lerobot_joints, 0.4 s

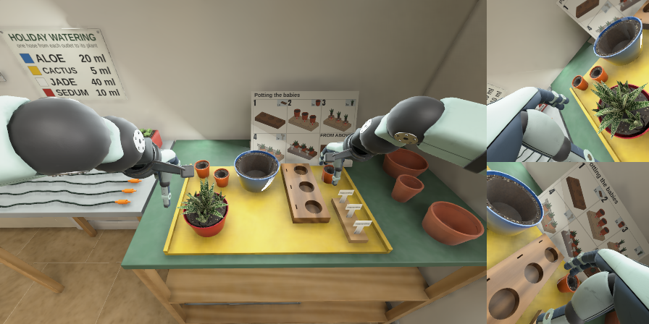R joints 145 47 50 106 62 -5 -33, 529 -266 177, -1 0 -100, 100 -2 -1, 69, tips 13 -1 105, 20 80 105, 5 80 105, -8 34 56. L joints 153 32 64 120 70 -14 -5, 449 134 231, 0 0 -100, -100 0 0, 81, tips 13 11 103, 20 -89 104, 5 -89 105, -8 -34 55. Torso joints 627. Base. Camera 139 -6 550, 76 -4 -64, -6 -100 0
{"right_j1.pos": 145.1, "right_j2.pos": 46.8, "right_j3.pos": 50.3, "right_j4.pos": 105.9, "right_j5.pos": 62.2, "right_j6.pos": -5.1, "right_j7.pos": -33.3, "right_grip.pos": 85, "right_thumb_x.pos": 12.8, "right_thumb_y.pos": -1.2, "right_thumb_z.pos": 104.8, "right_index_x.pos": 19.9, "right_index_y.pos": 79.7, "right_index_z.pos": 105.5, "right_middle_x.pos": 5.2, "right_middle_y.pos": 80.3, "right_middle_z.pos": 105.3, "right_ring_x.pos": -8.0, "right_ring_y.pos": 34.0, "right_ring_z.pos": 55.8, "left_j1.pos": 153.2, "left_j2.pos": 32.3, "left_j3.pos": 64.3, "left_j4.pos": 119.6, "left_j5.pos": 69.7, "left_j6.pos": -13.7, "left_j7.pos": -5.2, "left_grip.pos": 100, "left_thumb_x.pos": 12.7, "left_thumb_y.pos": 10.6, "left_thumb_z.pos": 103.2, "left_index_x.pos": 19.6, "left_index_y.pos": -88.9, "left_index_z.pos": 104.3, "left_middle_x.pos": 5.3, "left_middle_y.pos": -89.5, "left_middle_z.pos": 105.3, "left_ring_x.pos": -8.4, "left_ring_y.pos": -33.6, "left_ring_z.pos": 55.4, "t1.pos": 626.9, "forward.pos": 0.0, "left.pos": 0.0, "turn_left.pos": 0.0}

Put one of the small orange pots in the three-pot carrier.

{"right_j1.pos": 132.0, "right_j2.pos": 43.1, "right_j3.pos": 45.1, "right_j4.pos": 84.6, "right_j5.pos": 50.0, "right_j6.pos": -6.8, "right_j7.pos": -45.9, "right_grip.pos": 79, "right_thumb_x.pos": 12.8, "right_thumb_y.pos": 0.0, "right_thumb_z.pos": 104.2, "right_index_x.pos": 20.0, "right_index_y.pos": 77.9, "right_index_z.pos": 105.0, "right_middle_x.pos": 5.1, "right_middle_y.pos": 78.6, "right_middle_z.pos": 105.3, "right_ring_x.pos": -8.0, "right_ring_y.pos": 34.0, "right_ring_z.pos": 54.8, "left_j1.pos": 153.3, "left_j2.pos": 32.3, "left_j3.pos": 64.3, "left_j4.pos": 119.6, "left_j5.pos": 69.7, "left_j6.pos": -13.7, "left_j7.pos": -5.2, "left_grip.pos": 100, "left_thumb_x.pos": 12.6, "left_thumb_y.pos": 10.3, "left_thumb_z.pos": 103.3, "left_index_x.pos": 19.7, "left_index_y.pos": -89.0, "left_index_z.pos": 104.3, "left_middle_x.pos": 5.4, "left_middle_y.pos": -89.5, "left_middle_z.pos": 105.3, "left_ring_x.pos": -8.4, "left_ring_y.pos": -33.6, "left_ring_z.pos": 55.3, "t1.pos": 626.9, "forward.pos": 0.0, "left.pos": 0.0, "turn_left.pos": 0.0}
